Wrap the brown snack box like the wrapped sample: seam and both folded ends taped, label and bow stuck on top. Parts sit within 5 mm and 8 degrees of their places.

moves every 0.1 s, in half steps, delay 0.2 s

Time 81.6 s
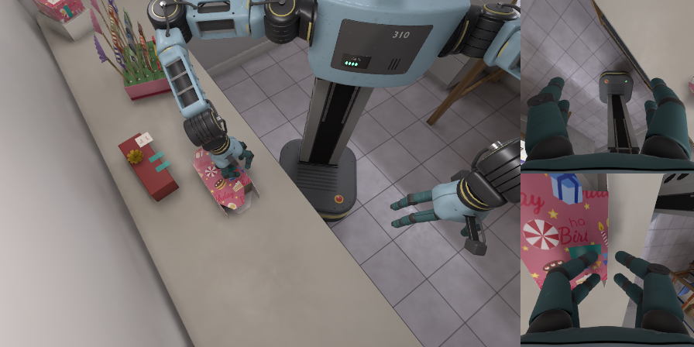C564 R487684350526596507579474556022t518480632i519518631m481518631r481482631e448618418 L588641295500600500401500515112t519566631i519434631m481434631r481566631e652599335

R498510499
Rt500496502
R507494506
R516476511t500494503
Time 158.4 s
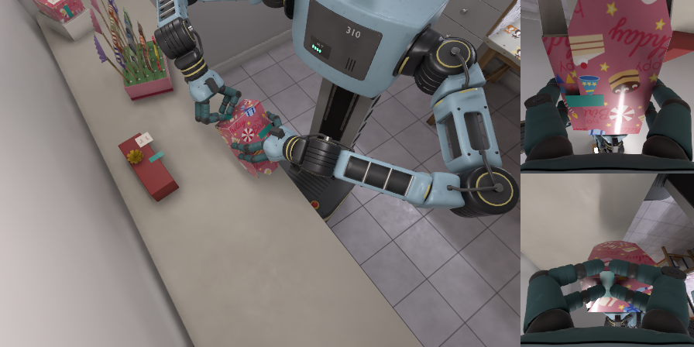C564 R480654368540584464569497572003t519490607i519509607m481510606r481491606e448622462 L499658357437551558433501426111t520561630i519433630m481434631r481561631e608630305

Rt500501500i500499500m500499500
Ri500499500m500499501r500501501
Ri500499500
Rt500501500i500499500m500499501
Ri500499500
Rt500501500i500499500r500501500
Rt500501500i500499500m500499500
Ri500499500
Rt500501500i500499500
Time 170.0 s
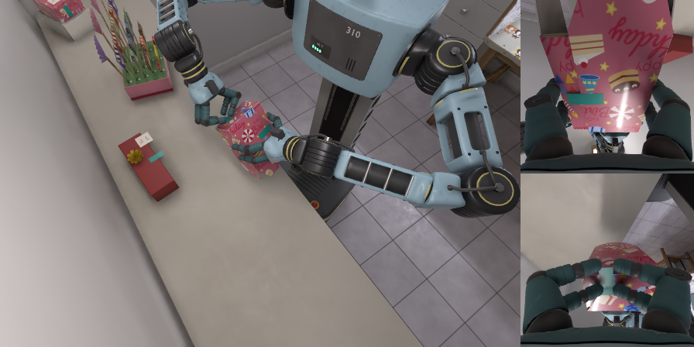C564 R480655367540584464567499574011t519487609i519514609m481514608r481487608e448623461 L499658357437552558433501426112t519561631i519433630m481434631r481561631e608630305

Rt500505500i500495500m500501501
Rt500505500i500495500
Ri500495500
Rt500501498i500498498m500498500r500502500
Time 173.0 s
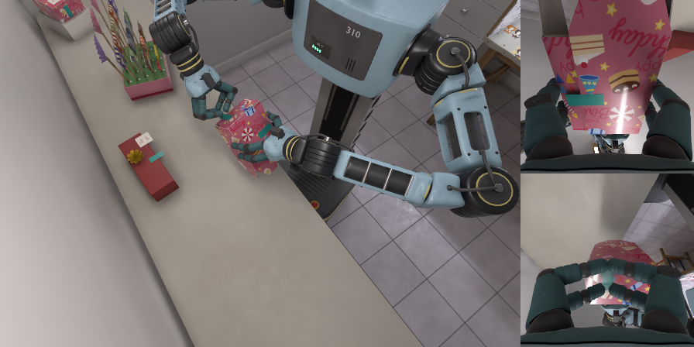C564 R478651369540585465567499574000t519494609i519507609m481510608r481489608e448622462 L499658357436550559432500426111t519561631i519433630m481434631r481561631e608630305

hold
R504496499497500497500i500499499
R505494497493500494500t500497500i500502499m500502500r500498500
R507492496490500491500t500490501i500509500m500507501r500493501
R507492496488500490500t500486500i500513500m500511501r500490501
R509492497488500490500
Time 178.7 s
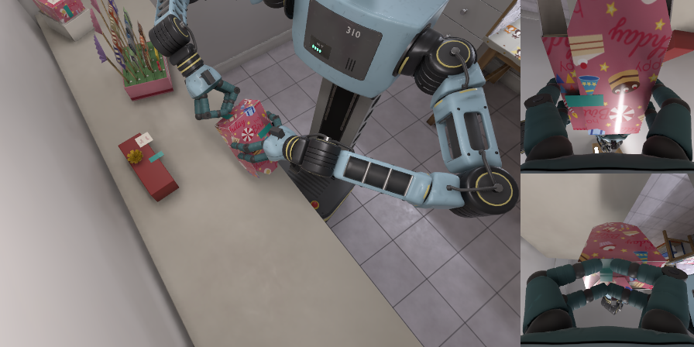C564 R481649366552572453567500574008t519487609i519511608m481506608r481494608e449624467 L499658357437550559432500426111t519561630i519433630m481434631r481561631e608630305

R498502506i500496498
R498504506
R498504506m500496497r500504497
R498502506m500496498r500504498
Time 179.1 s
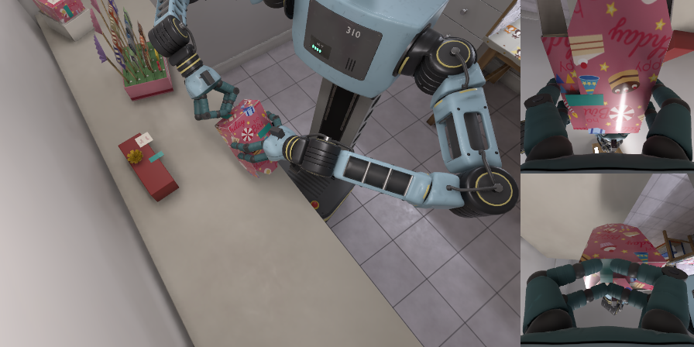C564 R481650367552572453567500574008t519487609i519511608m481506608r481494608e449624467 L499658357437550559432500426111t519561630i519433630m481434631r481561631e608630305

R499502504m500496497r500504497
Rt500504498i500495497m500495497r500505497
Rt500503499i500496498m500496498r500504498
hold
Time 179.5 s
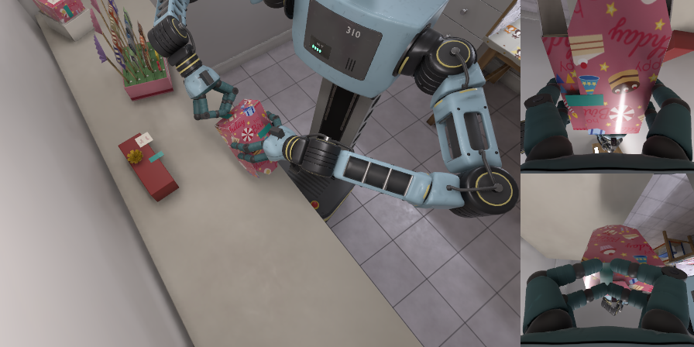C564 R480650367552572453567500574008t519487609i519511609m481506608r481494608e449624468 L499658357437550559432500426111t519561630i519433630m481434631r481561631e608630305

Rt500503498
Ri500496497
Rt500501499i500498499m500498499r500502499
Rt500500501i500500499m500500499r500500499
Rt500498500i500502500m500502500r500498500
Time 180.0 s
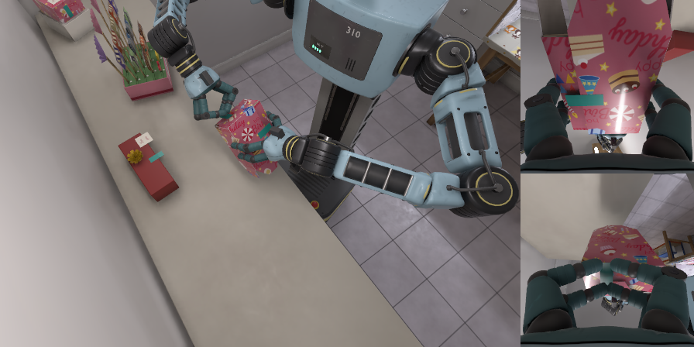C564 R480650367552572453567500574008t519487609i519511609m481506609r481494609e449624468 L499658357437550559432500426111t519561630i519433630m481434631r481561631e608630305

Rt500495500i500505500m500504500r500496500
Rt500491500i500509501m500512500r500488500
Rt500495500i500507500
Rm500509500r500491500
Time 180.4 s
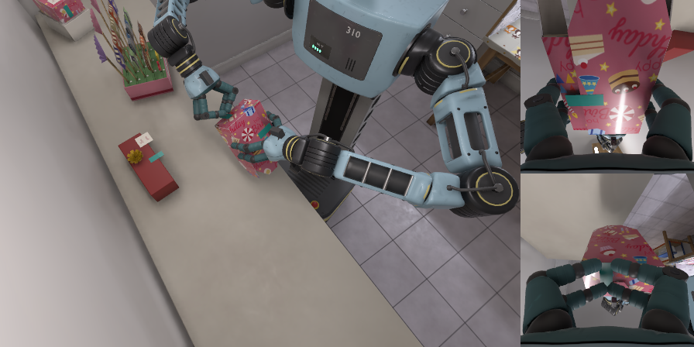C564 R480650367552572453567500574011t519485609i519513609m481508609r481492609e449624468 L499658357436550559432500426111t519561630i519433630m481434631r481561631e608630305

hold
R501500502501500502500
R499502504505500506500
R496504505509500511500
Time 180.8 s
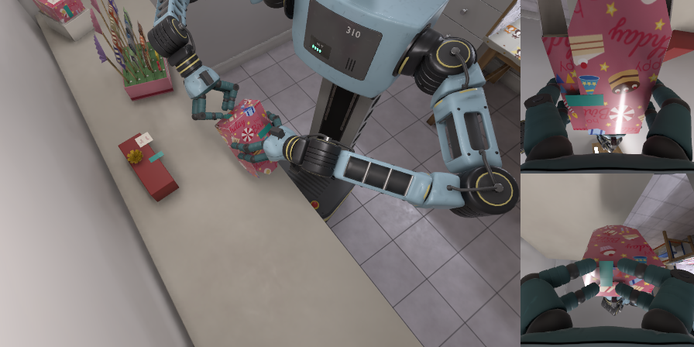C564 R480650367552572453567500574023t519480609i519519609m481519609r481481609e449624468 L499658357436550559432500426111t519561630i519433630m481434631r481561631e608630305

R496504505511500514500
R496504505512500514500
R496504505512500514500
R497506503511500512500
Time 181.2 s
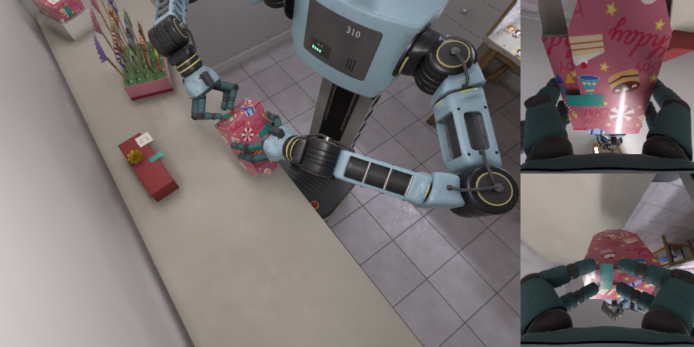C564 R479651368548576456567500574023t519480609i519520609m481519609r481481609e449624467 L499658357436550559432500426111t519561630i519433630m481434631r481561631e608630305

R501506502510500509500
R504506501506500508500
R504506499505500506500
R504504499503500505500
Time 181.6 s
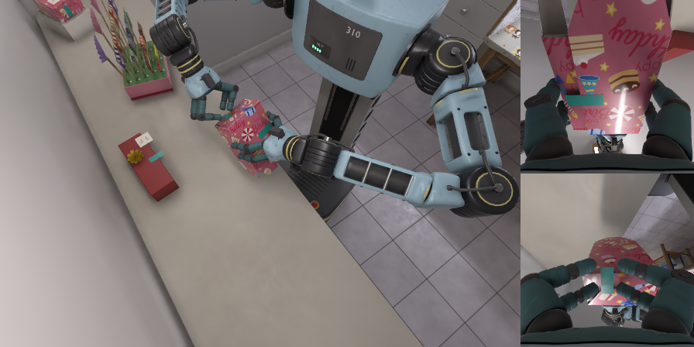C564 R478652368543581461567500574023t519480609i519520609m481519609r481481609e448623464 L499658357436550559432500426111t519561630i519433630m481434631r481561631e608630305

hold
hold
hold
R502498501m500499500r500501500
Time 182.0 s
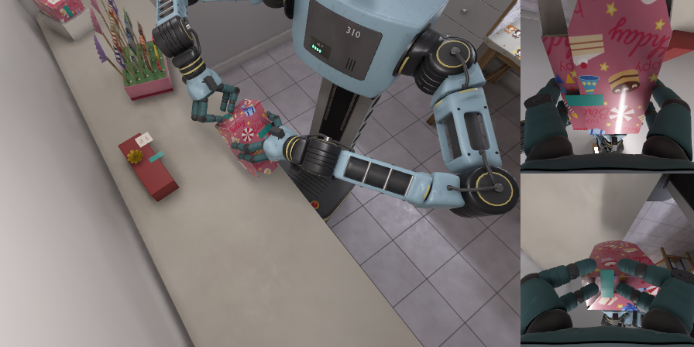C564 R479653368541584463567500574023t519480609i519520609m481519609r481481609e448623463 L499658357436550559432500426111t519561630i519433630m481434631r481561631e608630305

R501496502t500502498i500497498m500497498r500504498
Rt500505497i500493496m500493496r500507496
Rt500507496i500489494m500489494r500511494
Rt500507496i500490494m500490494r500510494
Rt500503502i500498503m500498503r500502503
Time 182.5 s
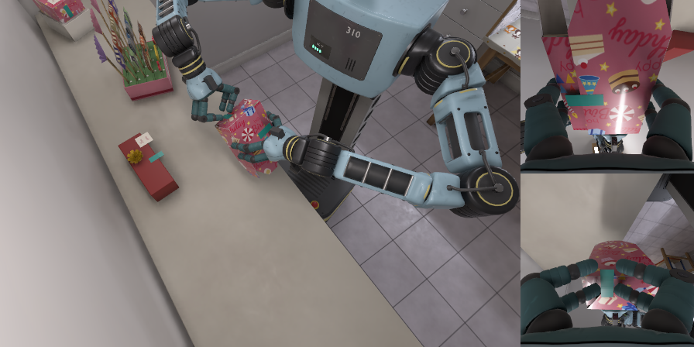C564 R479653368540584463567500574016t519483607i519516607m481515607r481485607e448623463 L499658357436550559432500426111t519561630i519433630m481434631r481561631e608630305

Rt500502503i500500505m500499505r500501505
Rt500502503i500500505m500500505r500501505
Rt500504501i500497502m500497502r500503502
Rt500505501i500496501m500496501r500504501
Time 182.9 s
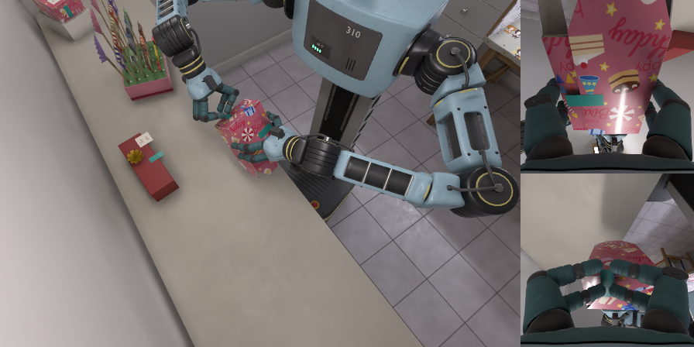C564 R479653368540584463567500574007t519488608i519511608m481510608r481490608e448623463 L499658357436550559432500426111t519561630i519433630m481434631r481561631e608630305

Rt500505500i500496500m500495500r500504500
Rt500505500i500495500
Rt500502498i500496498m500496497r500505497
Rt500503498i500495497m500495496r500506496
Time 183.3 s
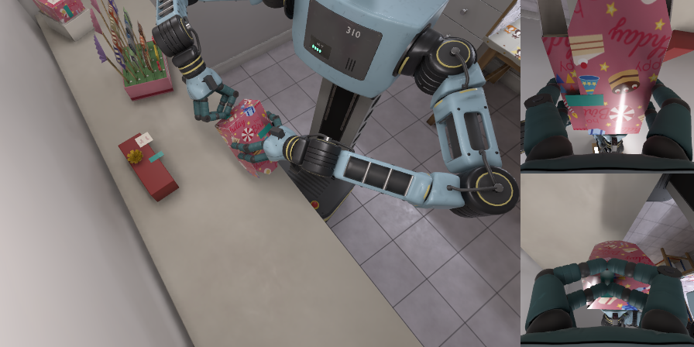C564 R479653368540584463567500574000t519493609i519507609m481507610r481493610e448623463 L499658357436550559432500426111t519561630i519433630m481434631r481561631e608630305

Rt500502498i500497498m500496497r500504497
Rt500502499
Rm500497498r500503498
Rt500501499i500498499
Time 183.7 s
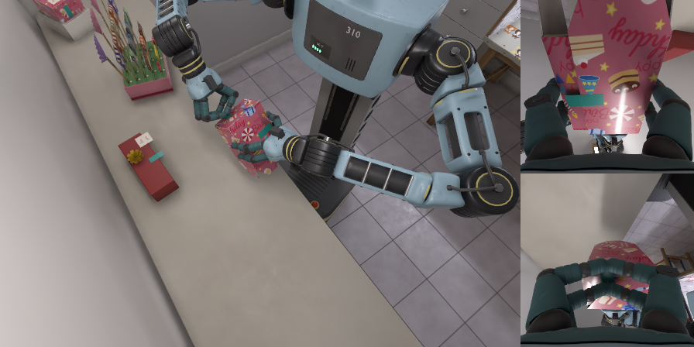C564 R479653368540584463567500574000t519494609i519506609m481506609r481494610e448623463 L499658357436550559432500426111t519561630i519433630m481434631r481561631e608630305

Rm500498498 Li499536506m499537505r499470503
hold
R502496501499500498500r500502498
R502494501493500494500
R501494502492500491500t500501499i500499498
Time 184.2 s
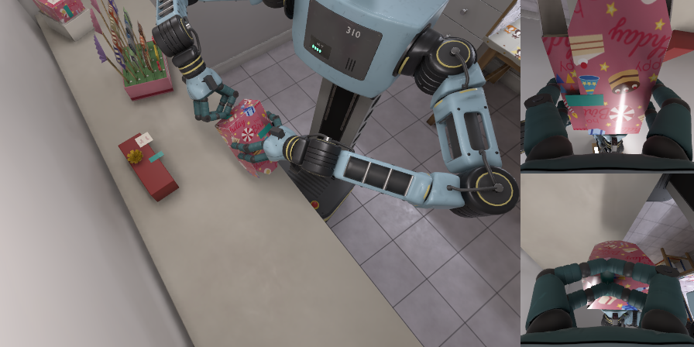C564 R479653368540584463567500574000t519493609i519506609m481507609r481494610e448623463 L499658357436550559432500426111t519561630i519433630m481434631r481561631e608630305

R503496505m500498498
R506498508
R508500509
R508500507r500502498
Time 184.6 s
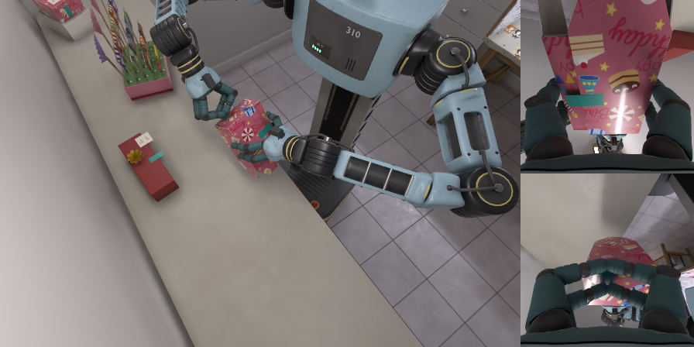C564 R479652368544581460567500574000t519493609i519507608m481507609r481494609e448623465 L499658357436550559432500426111t519561630i519433630m481434631r481561631e608630305

R508500507
Ri500498499
hold
hold
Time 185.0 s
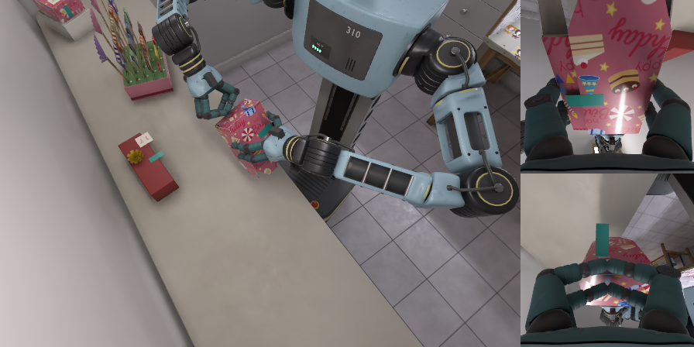C564 R480652369544581460567500574000t519494609i519507608m481507609r481494609e448623466 L499658357436550559432500426111t519561630i519433630m481434631r481561631e608630305

hold
Rm500499498r500501498
hold
Rm500499499r500501499
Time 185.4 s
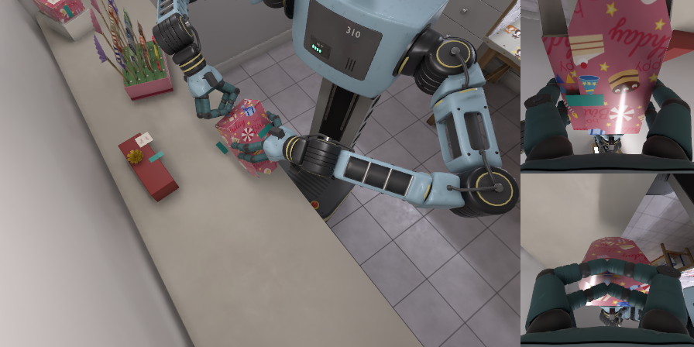C564 R480652370544581460567500574000t519494609i519507608m481507609r481494609e449623466 L499658357436550559432500426111t519561630i519433630m481434631r481561631e608630305

hold
hold
hold
Rr500502499
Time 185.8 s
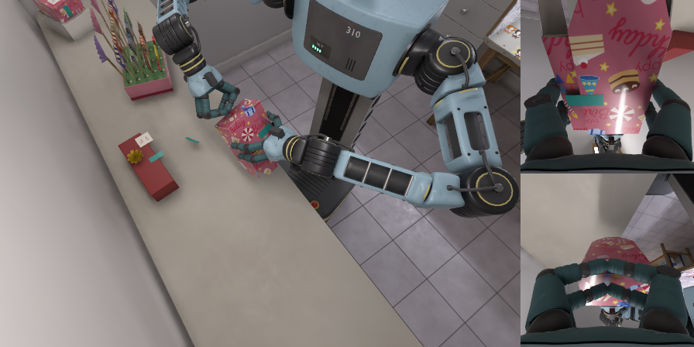C564 R480652370544581460567500574000t519494609i519507608m481507608r481493608e449623466 L499658357436550559432500426111t519561630i519433630m481434631r481561631e608630305

Rm500498499
hold
hold
hold
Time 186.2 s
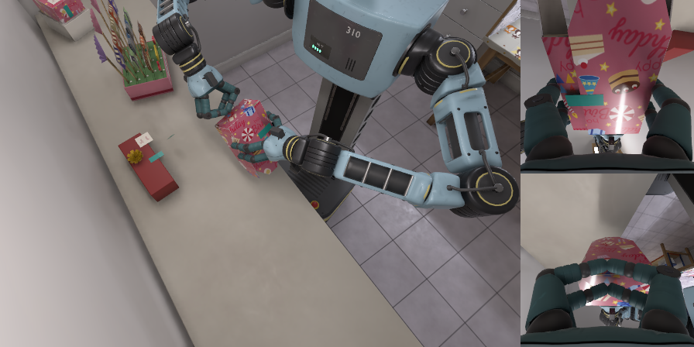C564 R480652370544581460567500574000t519494609i519507608m481507608r481494608e449623466 L499658357436550559432500426111t519561630i519433630m481434631r481561631e608630305

hold
hold
hold
hold
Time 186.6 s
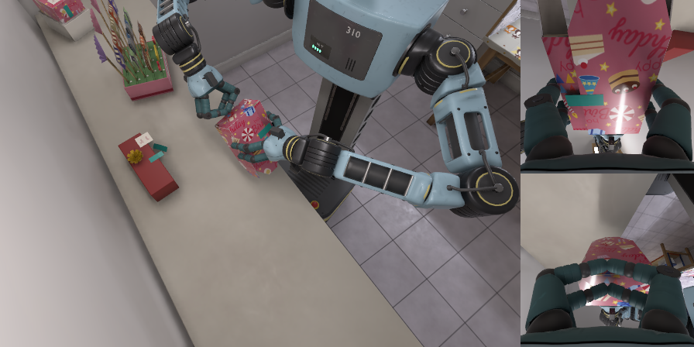C564 R480652370544581460567500574000t519494609i519507608m481507608r481494608e449623466 L499658357436550559432500426111t519561630i519433630m481434631r481561631e608630305

hold
hold
Ri500499499
hold
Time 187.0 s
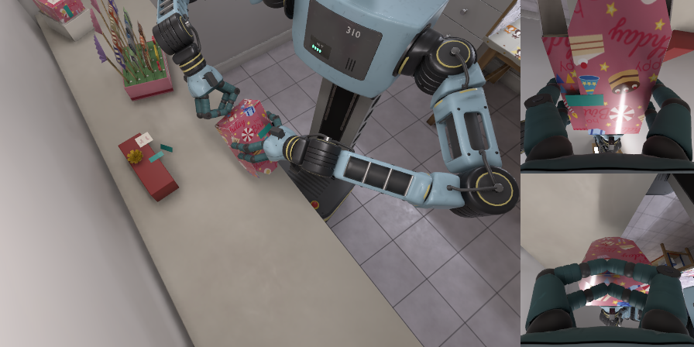C564 R480652370544581460567500574000t519494609i519507608m481507608r481494608e449623466 L499658357436550559432500426111t519561630i519433630m481434631r481561631e608630305

hold
hold
hold
Ri500498499
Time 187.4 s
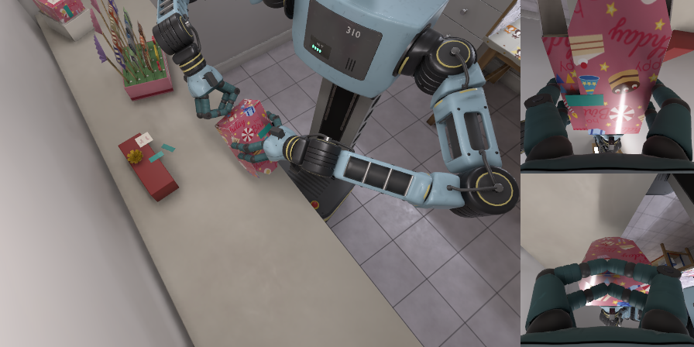C564 R480652370544581460567500574000t519494609i519507608m481507608r481494608e449623466 L499658357436550559432500426111t519561630i519433630m481434631r481561631e608630305

hold
hold
hold
R499488504505500506500
R498478506508500509500e495482488
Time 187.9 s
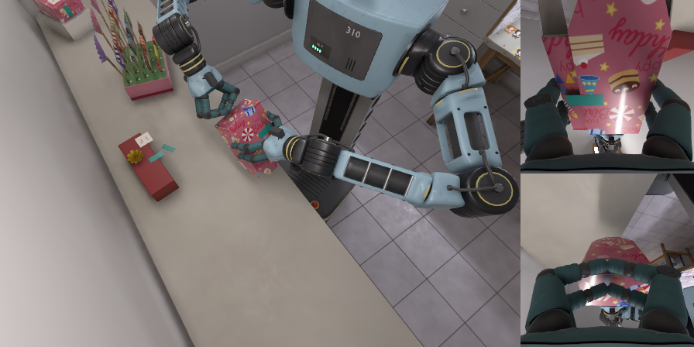C564 R480652370544581460567500574000t519494609i519507608m481507608r481494608e449623466 L499658357436550559432500426111t519561630i519433630m481434631r481561631e608630305

R509470497e493482473
R523472486
R529488481
R524506484
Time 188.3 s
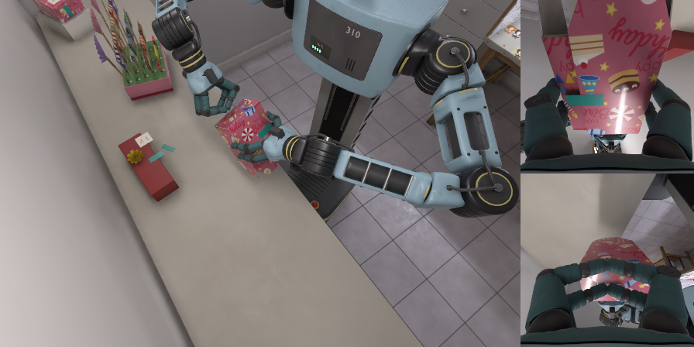C564 R480649370541583463567500574000t519494609i519507608m481507608r481494608e448621465 L499658357436550559432500426111t519561630i519433630m481434631r481561631e608630305

R518516489
R512514493
R504500501
R491480510
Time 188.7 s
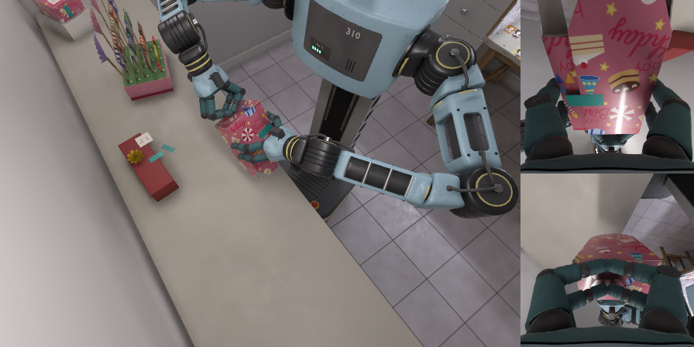C564 R483650367541584463567500574000t519494609i519507608m481507608r481494608e447621460 L499658357436550559432500426111t519561630i519433630m481434631r481561631e608631305

R474454526t500503497i500494496m500494496r500506496
R461438539t500509492i500486488m500486488r500514488
R467448534t500513487i500481480m500480480r500520479
R481468521t500513488i500481480m500480479r500520479
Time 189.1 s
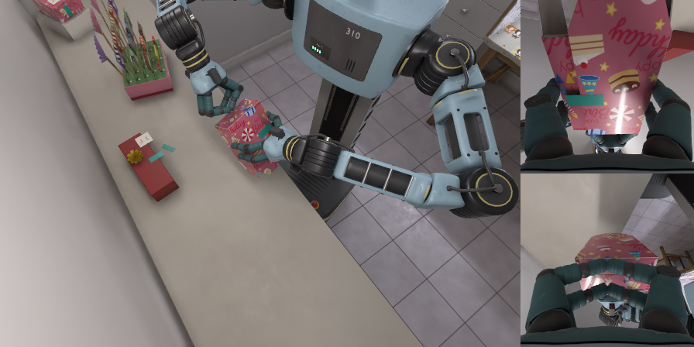C564 R481646369541583463567500574000t519494608i519506608m481506608r481494608e447621461 L499658357436550559432500426111t519561630i519433630m481434631r481561631e608631305

Ri500482482m500481481
hold
Rt500511491i500484484m500483483r500518482
Rt500508493i500488488m500486486r500514486
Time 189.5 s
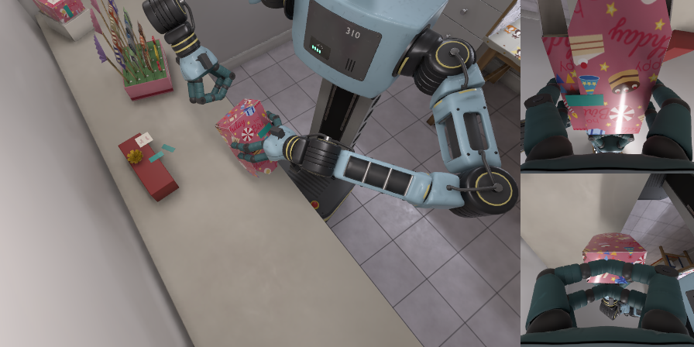C564 R478641372541583463567500574000t519495607i519504606m481505607r481496607e448619465 L499658357436550559432500426111t519561630i519433630m481434631r481561631e608631305

Rt500504496i500493493m500491491r500509491
Rt500501502i500496500m500495499r500505499
Rt500484518i500512517m500511516r500489516
Rt500460526i500543527m500542526r500458526
Rt500441520i500557522m500559521r500441521
Rt500453508i500554510m500555510r500444510
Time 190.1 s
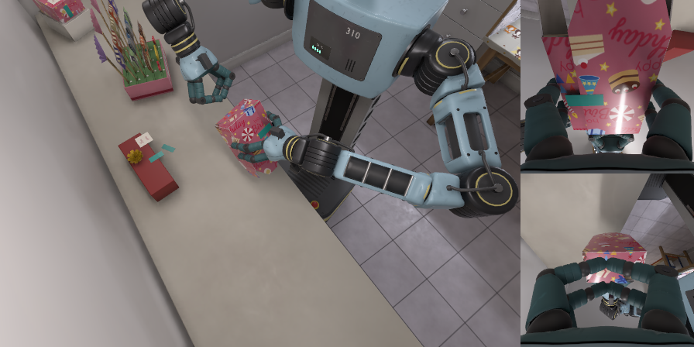C564 R478641372541583463567500574005t519488617i519509615m481509615r481491615e448619465 L499658357436550559432500426111t519561630i519433630m481434631r481561631e608631305

Rt500475499i500533499r500465499
Rt500491498i500516497m500514497r500486497
Rt500497499i500505498r500497498
R499500502t500502499i500498499m500496499r500504499
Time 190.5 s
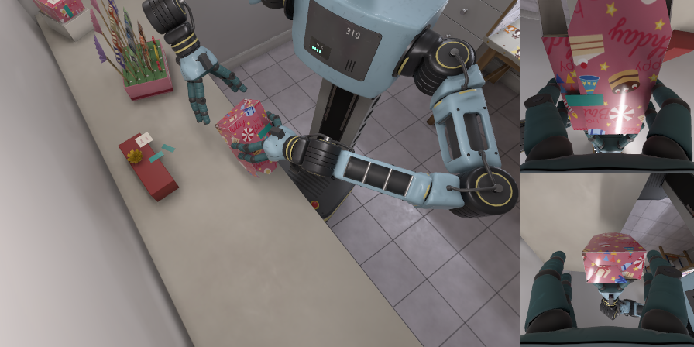C564 R478641372541583463567500574112t519435632i519564632m481567632r481433632e448619465 L499658357436550559432500426111t519561630i519433630m481434631r481561631e608631305

R477502506501502504500t500512499i500488499m500487499r500513499
R448504512503504509500t500512499
R419508513506506514500t500510499i500490499m500490499r500510499
R398514513509510519500t500511500i500489500m500490500r500510500
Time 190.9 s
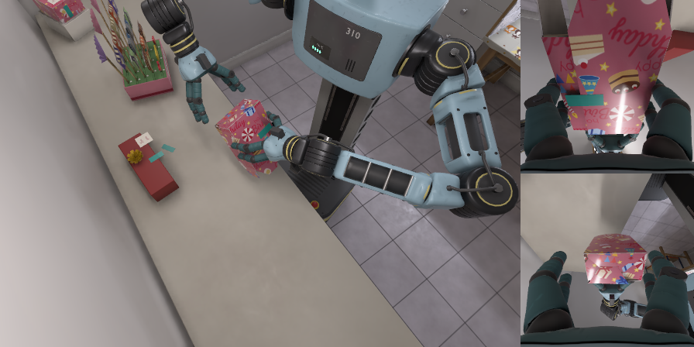C564 R476641372540584463567501574105t519440632i519561632m481561632r481439632e448619465 L499658357436550559432500426111t519561630i519433630m481434631r481561631e608631305

R383528507510512524500t500512500i500488500m500489500r500511500
R370542501512514529500t500512500i500487500m500488500r500512500
R366560489513516533500t500512500i500488500m500489500r500511500
R366576479514518538500t500510500i500488500m500488500r500511500
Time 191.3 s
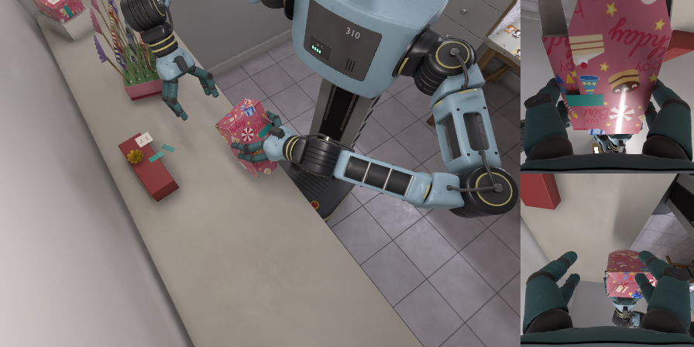C564 R459644374529589465571504570078t519454631i519548631m481549631r481451631e448618466 L499658357436550559433500426111t519561630i519433630m481434631r481561631e608631305

R378590468514518538500t500505500i500495500m500495500r500510500
R393602460512518537500t500504500i500495500m500495500r500505500
R415608456510516536500i500498500e496518443
R437608454511516534500t500510499i500484498m500485498r500513498
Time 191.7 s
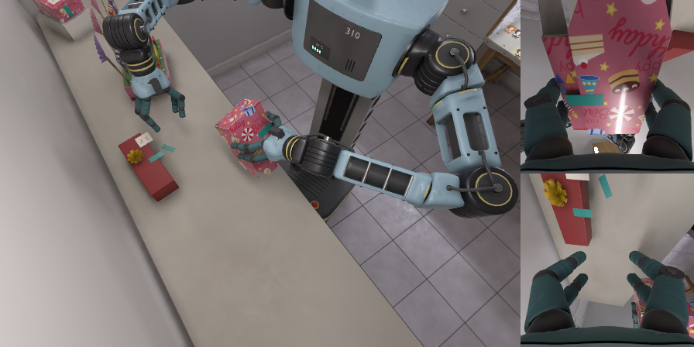C564 R437657370510595471575512564057t519464631i519537631m481538631r481463631e447620461 L499658357436550558433500426111t519561630i519433630m481434631r481561631e608631305

R459600456507514531500t500503500i500496500m500496500r500505500
R477594460507510527500t500499500i500501500m500499500r500501500
R490568470503508518500i500505500r500495500
R497540482501504511500i500504500r500496500
